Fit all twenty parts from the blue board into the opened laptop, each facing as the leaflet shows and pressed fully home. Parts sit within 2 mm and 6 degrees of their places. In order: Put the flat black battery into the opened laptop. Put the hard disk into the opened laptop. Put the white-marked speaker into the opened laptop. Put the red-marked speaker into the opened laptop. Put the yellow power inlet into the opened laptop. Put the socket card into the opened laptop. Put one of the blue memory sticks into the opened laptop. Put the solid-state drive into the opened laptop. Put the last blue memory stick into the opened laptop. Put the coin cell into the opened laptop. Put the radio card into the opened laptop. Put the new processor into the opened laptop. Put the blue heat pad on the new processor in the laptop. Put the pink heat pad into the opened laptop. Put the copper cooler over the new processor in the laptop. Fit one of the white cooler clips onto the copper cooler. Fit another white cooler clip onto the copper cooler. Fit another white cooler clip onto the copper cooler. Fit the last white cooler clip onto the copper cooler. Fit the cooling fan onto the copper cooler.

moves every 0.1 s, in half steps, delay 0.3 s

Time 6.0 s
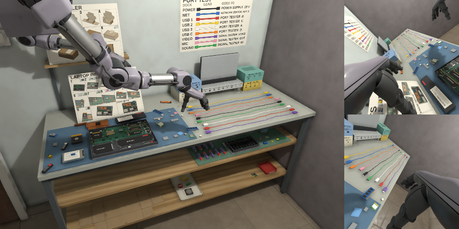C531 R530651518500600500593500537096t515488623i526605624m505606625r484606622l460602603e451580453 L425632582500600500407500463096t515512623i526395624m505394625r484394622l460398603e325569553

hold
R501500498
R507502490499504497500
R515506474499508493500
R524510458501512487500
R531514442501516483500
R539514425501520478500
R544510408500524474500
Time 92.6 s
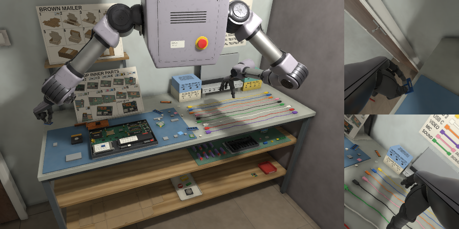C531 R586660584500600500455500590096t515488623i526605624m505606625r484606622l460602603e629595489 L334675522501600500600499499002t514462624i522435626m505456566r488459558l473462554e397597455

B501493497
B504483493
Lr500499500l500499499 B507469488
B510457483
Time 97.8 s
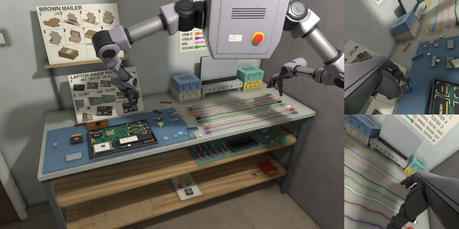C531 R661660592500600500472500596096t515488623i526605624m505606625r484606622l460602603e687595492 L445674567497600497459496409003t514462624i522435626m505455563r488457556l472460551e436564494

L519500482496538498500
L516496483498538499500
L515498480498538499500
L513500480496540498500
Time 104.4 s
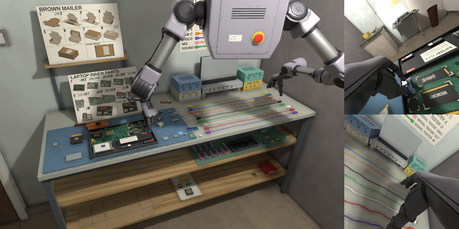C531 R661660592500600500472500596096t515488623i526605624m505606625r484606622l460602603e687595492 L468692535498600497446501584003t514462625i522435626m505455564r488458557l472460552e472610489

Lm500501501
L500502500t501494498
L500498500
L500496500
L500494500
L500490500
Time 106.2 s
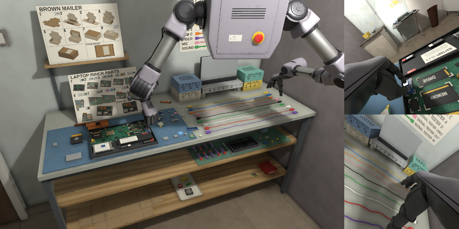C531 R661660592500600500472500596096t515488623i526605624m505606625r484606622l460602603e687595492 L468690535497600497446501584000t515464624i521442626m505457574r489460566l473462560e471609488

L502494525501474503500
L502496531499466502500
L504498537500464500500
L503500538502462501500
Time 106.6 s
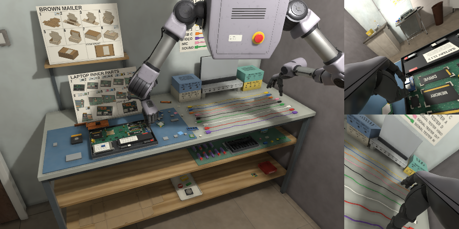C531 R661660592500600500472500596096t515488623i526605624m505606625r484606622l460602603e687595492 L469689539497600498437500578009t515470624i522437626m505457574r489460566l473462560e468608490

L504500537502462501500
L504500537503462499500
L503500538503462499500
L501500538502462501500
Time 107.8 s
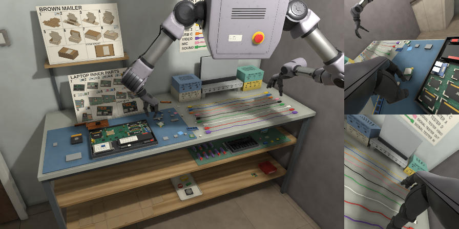C531 R661660592500600500472500596096t515488623i526605624m505606625r484606622l460602603e687595492 L471689563498600496400498504009t515471624i522436626m505457574r489460566l473462560e461605498

L504500537502462501500
L504500537502462501500
L504500537502464501500
L503500538502464501500
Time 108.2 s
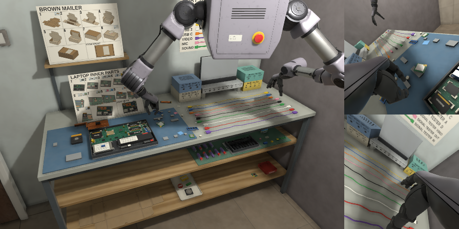C531 R661660592500600500472500596096t515488623i526605624m505606625r484606622l460602603e687595492 L472689571498600497403498476009t515471624i522436626m505457574r489460566l473462560e461605498

L503500538502462501500
L504500537502462501500
L504500537504462502500
L506500537504462502500
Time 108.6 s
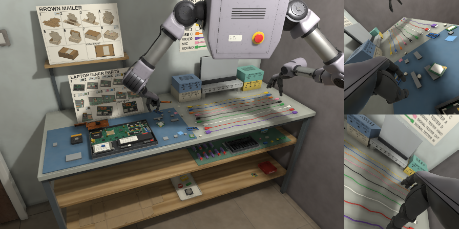C531 R661660592500600500472500596096t515488623i526605624m505606625r484606622l460602603e687595492 L473689579499600497413497450009t515471624i522436626m505457574r489460566l473462560e463607499

L506500537502462501500
L504500537502464501500
L502500536502464501500
L504502532502466501500
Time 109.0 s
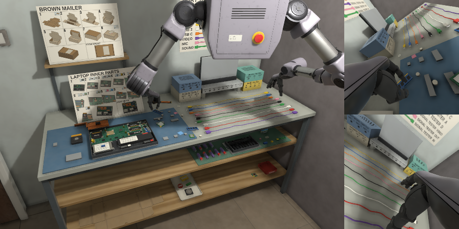C531 R661660592500600500472500596096t515488623i526605624m505606625r484606622l460602603e687595492 L474689587499600498431498428009t515471624i522436626m505457574r489460566l473462560e467610498

L504504530502470501500
L504506521502478501500
L500506511502488501500
hold
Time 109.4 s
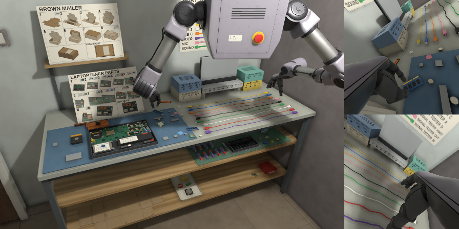C531 R661660592500600500472500596096t515488623i526605624m505606625r484606622l460602603e687595492 L474689594500600499451499413009t515471624i522436626m505457574r489460566l473462560e474615500

L500502500
hold
hold
hold
hold
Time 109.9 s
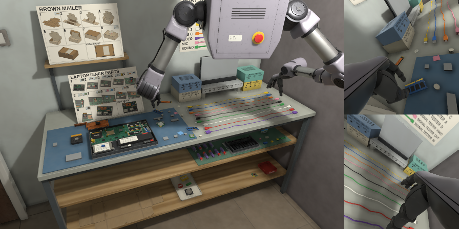C531 R661660592500600500472500596096t515488623i526605624m505606625r484606622l460602603e687595492 L474690596500600499456499410009t515471624i522436626m505457574r489460566l473462560e476616500

hold
L505508498
L511516496
L514524493
L514526493
L508522497
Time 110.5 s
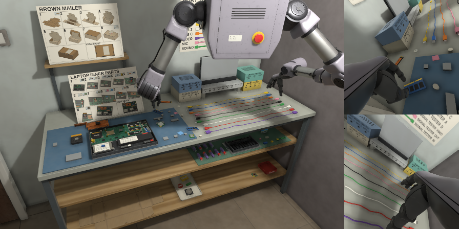C531 R661660592500600500472500596096t515488623i526605624m505606625r484606622l460602603e687595492 L475692595500600499456499410009t515471624i522436626m505457574r489460566l473462560e478617500

L502518501
L499514502
L500510500
hold
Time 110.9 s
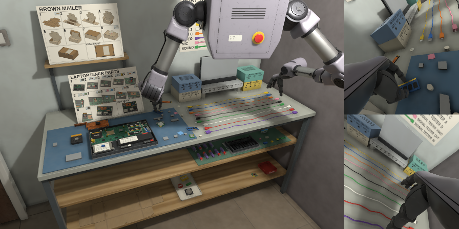C531 R661660592500600500472500596096t515488623i526605624m505606625r484606622l460602603e687595492 L477697594500600499456499410009t515471624i522436626m505457574r489460566l473462560e481618501

hold
Lt500499500i500502500
Lt500496500i499506500
Li500503500
Lt500496500i500500499
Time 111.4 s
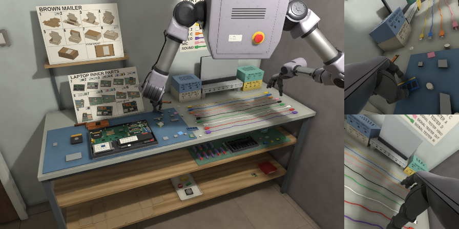C531 R661660592500600500472500596096t515488623i526605624m505606625r484606622l460602603e687595492 L477698594500600499456499410009t515470624i522436626m505457574r489460566l473462560e482619501

Lt500496500i500499499
Lt500496500
Lt500496500
Lt500498500i500501500
Lt501494498i500506498m500500498r500500499l500500499
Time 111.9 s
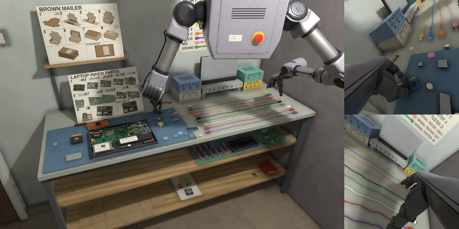C531 R661660592500600500472500596096t515488623i526605624m505606625r484606622l460602603e687595492 L477698594499600499456499410005t515466625i522437625m505457574r489460566l473462560e482619501

Lt501489496i499511497m500500497r500500497l500500497
Lt501487495i499512496m500500497
Lm500500497r500500497
L500498500m500500497r500500497l500500498
L500492500m500500497l500500498
L500478500m500500497r500500497l500500498
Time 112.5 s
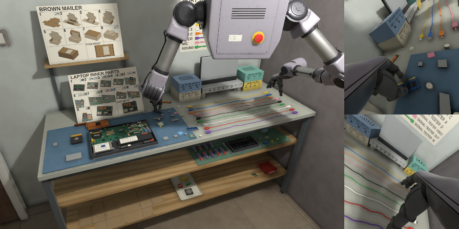C531 R661660592500600500472500596096t515488623i526605624m505606625r484606622l460602603e687595492 L477698594500600499456499410003t514466624i522439625m505456571r489460563l473462557e481619501

L500464500t502488496m500500497r500499497l500500498
L500462500
L500468500m500500497r500499497l500499498
L500482500
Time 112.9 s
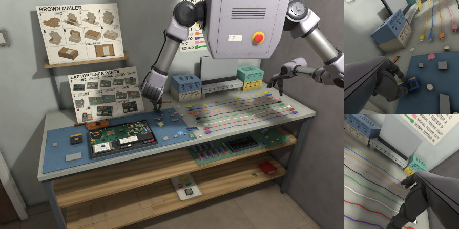C531 R661660592500600500472500596096t515488623i526605624m505606625r484606622l460602603e687595492 L477693594499600499456499410003t514465624i522439625m505456567r489460559l473462555e480617499

hold
Lm500499498r500499499l500499498
L500500500
hold
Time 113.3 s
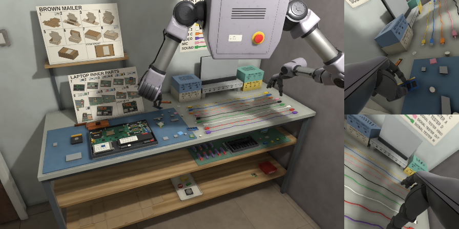C531 R661660592500600500472500596096t515488623i526605624m505606625r484606622l460602603e687595492 L477689594499600499456499410003t514465624i522439625m505456564r488459556l473461553e478616498

L498500495500506500500
L494500489500512500500
L489500480500520500500
L486500472500528500500
L485500470498534499500
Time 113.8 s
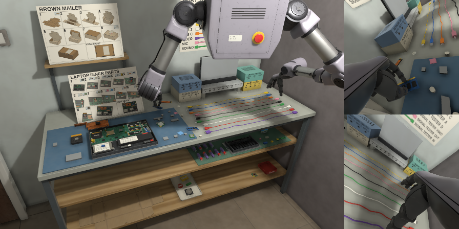C531 R661660592500600500472500596096t515488623i526605624m505606625r484606622l460602603e687595492 L477689593499600499453499412004t514465624i522439625m505455563r488458556l472460551e476615497

L484500467498536499500
L484498467499536497500
L484500467499538497500
L482500466498538499500
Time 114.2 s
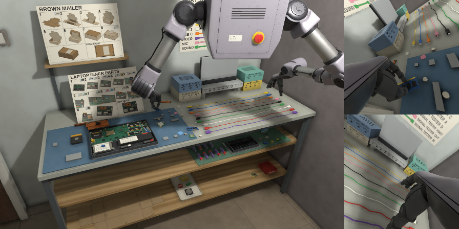C531 R661660592500600500472500596096t515488623i526605624m505606625r484606622l460602603e687595492 L474689587499600499435499424004t514465624i522439625m505455563r488458556l472460551e468610497

L484500467498536499500
L484500467498536499500
L484500467499536497500
L483500469499534497500
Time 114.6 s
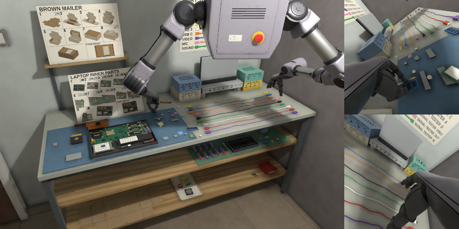C531 R661660592500600500472500596096t515488623i526605624m505606625r484606622l460602603e687595492 L470689580499600499417499444004t514465624i522439625m505455563r488458556l472460551e461605498

L484500467498536499500
L484500467500536500500
L484500467500536500500
L483500464498536499500
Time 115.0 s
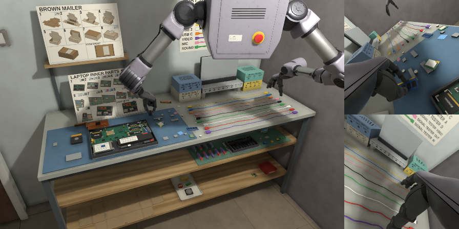C531 R661660592500600500472500596096t515488623i526605624m505606625r484606622l460602603e687595492 L467689573500600499405500468004t514465624i522439625m505455563r488458556l472460551e458603500

L484500467498536499500
L483500469498536499500
L484500467498536499500
L484500467498536499500
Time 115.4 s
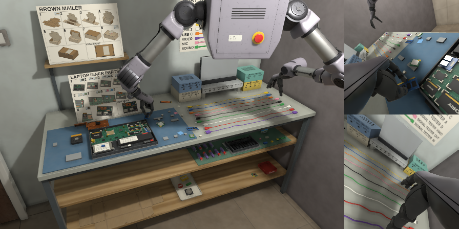C531 R661660592500600500472500596096t515488623i526605624m505606625r484606622l460602603e687595492 L463689566500600499400500495004t514465624i522439625m505455563r488458556l472460551e456601501

L484500467498536499500
L484500467500536500500
L484500467500536500500
L484500467497536501500
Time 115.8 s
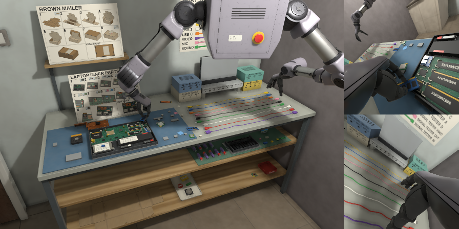C531 R661660592500600500472500596096t515488623i526605624m505606625r484606622l460602603e687595492 L460689558500600498402501522004t514465624i522439625m505455563r488458556l472460551e456602501

L484500465498536499500
L484500465498536499500
L483500464500536500500
L486500468500534500500
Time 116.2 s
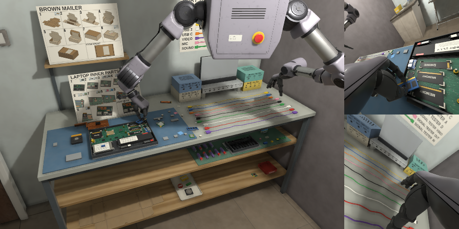C531 R661660592500600500472500596096t515488623i526605624m505606625r484606622l460602603e687595492 L456689551500600498412501548004t514465624i522439625m505455563r488458556l472460551e457602500

L485500470500534500500
L485502470498534499500
L487502470498532499500
L490502478500522500500
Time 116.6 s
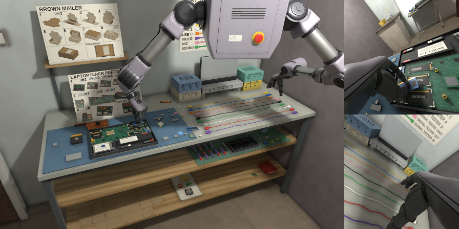C531 R661660592500600500472500596096t515488623i526605624m505606625r484606622l460602603e687595492 L453689544500600498428501569004t514465624i522439625m505455563r488458556l472460551e457602498

L493502486500514500500
hold
L500500500499502502500
hold
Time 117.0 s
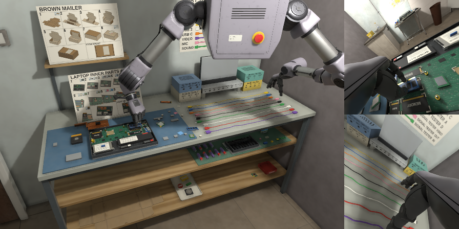C531 R661660592500600500472500596096t515488623i526605624m505606625r484606622l460602603e687595492 L450689538500600498443502582004t514465624i522439625m505455563r488458556l472460551e459602496

hold
hold
hold
hold
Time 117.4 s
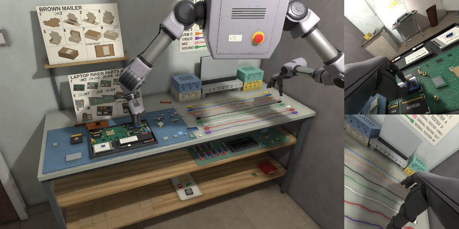C531 R661660592500600500472500596096t515488623i526605624m505606625r484606622l460602603e687595492 L450689538500600498444502583004t514465624i522439625m505455563r488458556l472460551e459603495

L500506500501500498500t501490497i499509497r500499500
L500510500503502497500t501491497i499508497
L500514500t501492498i499507498
L501514498t502493498i500506498
L500514500t502494498i500505498m500500501
L500510500r500501501l500500501
